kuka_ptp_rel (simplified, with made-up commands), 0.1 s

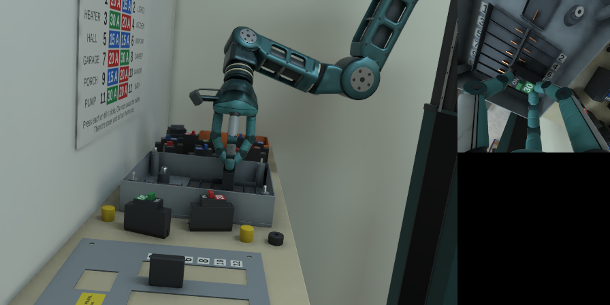R joints 1 12 96 43 -97 108, 458 75 75, 1 5 -100, -17 -98 -5, 27, tips 0 -47 154, 8 5 153, -8 5 153. Torso joints 800. Base. Camera 605 980 300, -15 -96 -23, -99 13 10

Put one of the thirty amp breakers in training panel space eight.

PTP_REL {A1 -0.09, A2 0.09, A3 -1.46, A4 -0.13, A5 1.00, A6 -0.82}
GRIP(11.9)
